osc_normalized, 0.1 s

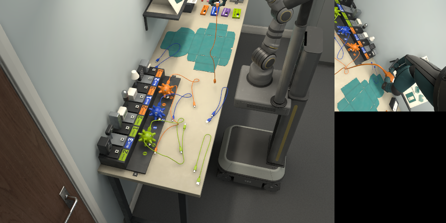R 331 -1 536, 4 -25 -97, 99 16 0, 6, tips 15 26 91, 15 50 92, 5 37 52. Base. Camera 96 1462 1491, 23 -60 -77, -96 -28 -7

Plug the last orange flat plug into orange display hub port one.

[0.000, 0.000, 0.000, 0.000, 0.000, 0.000, 1.00, 0.000, 0.000, 0.000, 0.000, 0.000, 0.000, 0.000, 0.000, 0.000, 0.000, 0.000, 0.000]
